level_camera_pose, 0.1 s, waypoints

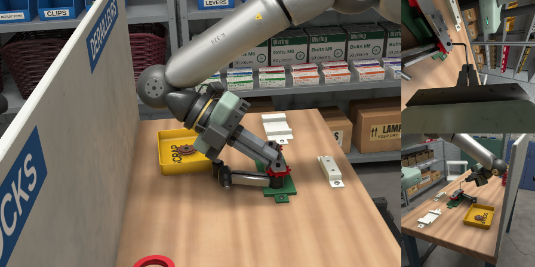R 91 431 742, 81 50 -29, 48 -86 -17, 3. Camera 529, -3 46 89, 100 6 0
R523608436581550471548414483003

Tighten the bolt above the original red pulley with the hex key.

R522610436581551471548414484000
